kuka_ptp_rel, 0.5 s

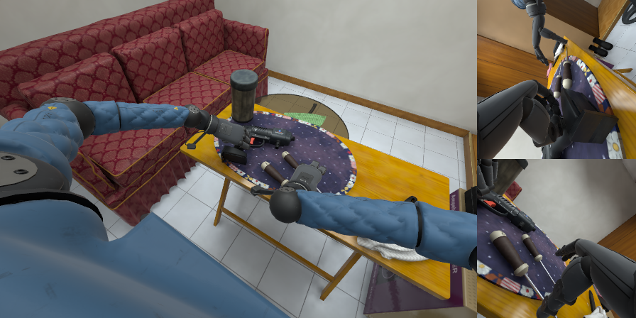R joints 79 -3 -114 91 -164 92 -72, 510 62 815, 37 -13 -92, 93 3 37, 96, tips 17 -13 122, 29 106 123, 6 107 125, -18 107 121. L joints 55 61 -75 82 -38 30 59, 566 316 795, 55 -14 -82, -10 97 -24, 0, tips 16 -37 108, 24 -51 110, 6 -44 70, -13 -40 62. Torso joints 338. Camera 129 45 1335, 53 35 -77, 55 -83 0

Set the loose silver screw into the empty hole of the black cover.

R: PTP_REL {A1 0.00, A2 -0.02, A3 0.00, A4 0.03, A5 0.00, A6 0.06, A7 0.01}
L: PTP_REL {A1 16.18, A2 -4.21, A3 -15.77, A4 -4.54, A5 -12.76, A6 6.87, A7 29.76}
